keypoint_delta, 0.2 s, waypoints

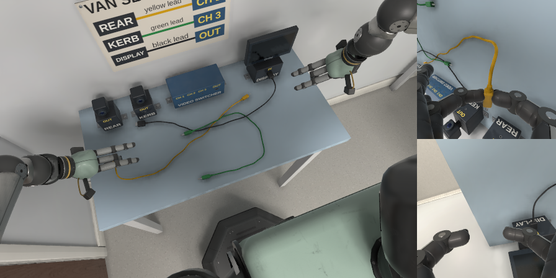R 361 672 508, -3 97 26, -99 0 -13, 41, tips 0 -30 128, 23 100 131, 0 28 131, -23 102 130. L -305 743 253, 54 77 34, -77 61 -15, 6, tips 0 15 128, 23 -78 145, 0 -9 130, -23 -86 142. Base. Camera 824, -2 91 41, 100 3 0

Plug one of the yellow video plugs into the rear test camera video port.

R501500500495500498504499499t500500500i500503498m500500500r500499501 L469545555500487526487493529t500485491i500500501m500524482r500498499 B500500500
